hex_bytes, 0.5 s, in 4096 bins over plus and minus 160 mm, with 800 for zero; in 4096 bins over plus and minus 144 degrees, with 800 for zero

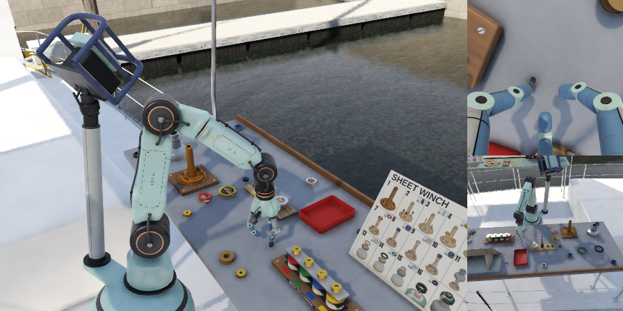R 63 893 1070, 1 100 1, -54 0 84, 38, tips 0 -27 147, 23 14 147, -23 13 146. Base. Camera 941, -2 49 87, 100 5 0

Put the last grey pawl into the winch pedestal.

7D771F83C7F7806819BB2800800800800800800800800800800800800
